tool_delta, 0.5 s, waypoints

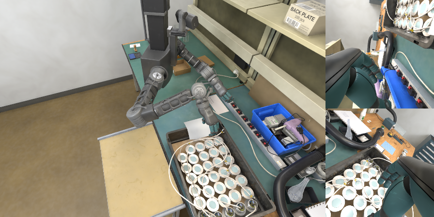R 213 792 553, 0 100 0, 51 0 -86, 66, tips 14 6 125, 21 87 126, 4 87 125, -12 88 122. L 403 872 842, 73 68 -7, -5 15 99, 44, tips 15 -17 125, 21 -76 126, 4 -77 126, -12 -77 122. Base. Camera 1921, -4 75 66, 100 5 0

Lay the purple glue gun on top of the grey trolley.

R499500500500500500501t500500500i500500500m500500500r500500500 L501500499500500500501t500500500i500500500m500501499r500500500 B563545650
